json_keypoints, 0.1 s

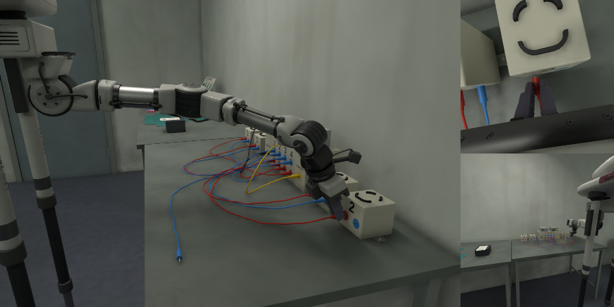R 915 -323 861, 42 0 -91, 0 -100 -1, 11. Base. Camera 471 -944 1239, 25 93 -29, 97 -26 -1
{"arm": {"points": [863.8, -323.6, 970.1, 914.6, -307.9, 861.5, 914.5, -338.5, 861.3]}, "base": [0.0, 0.0, 0.000]}

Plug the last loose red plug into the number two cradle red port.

{"arm": {"points": [873.2, -323.1, 969.4, 925.4, -313.0, 861.3, 925.2, -333.0, 861.3]}, "base": [-0.1, 0.0, 0.000]}
